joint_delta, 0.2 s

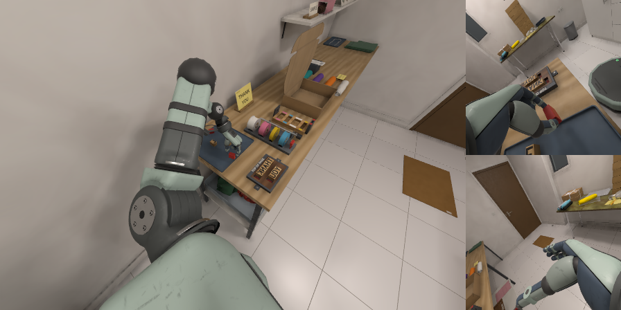R joints 158 69 68 141 73 14 68, 460 -226 385, 68 65 -33, 61 -76 -24, 81, tips 13 -10 103, 18 89 104, 3 90 105, -11 90 102. L joints 125 34 -40 87 -66 -41 -72, 391 400 69, -17 -8 -98, -40 91 0, 14, tips 13 -21 104, 12 -58 105, 5 -38 53, -8 -34 48. Torso joints 695. Base. Head 49 51. Camera 102 58 621, 40 47 -78, 76 -65 0

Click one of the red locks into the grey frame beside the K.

R501501500500500500500500 L496424519564510538480486t501483496i502516495m500500500r500499499 B500500500
